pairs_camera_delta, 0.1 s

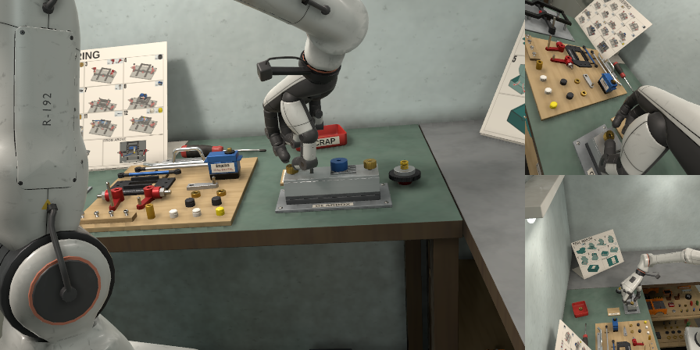R 55 -15 1008, 11 93 36, -43 -28 86, 14, tips 25 42 155, 24 92 156, 9 62 104, -14 57 92, -31 57 81. Base. Camera 400, -11 -93 -34

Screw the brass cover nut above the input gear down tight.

position x=-2 y=-20 z=-8 rotation rx=-0.1 ry=+0.0 rz=+0.0 grip=+1 thumb thumb_x=+0 thumb_y=+0 thumb_z=+0 index index_x=+0 index_y=+0 index_z=+0 middle middle_x=+0 middle_y=+0 middle_z=+1 ring ring_x=+0 ring_y=+0 ring_z=+1 little little_x=+0 little_y=-1 little_z=+2 | base forward=+0 left=+0 turn_left=+0.0
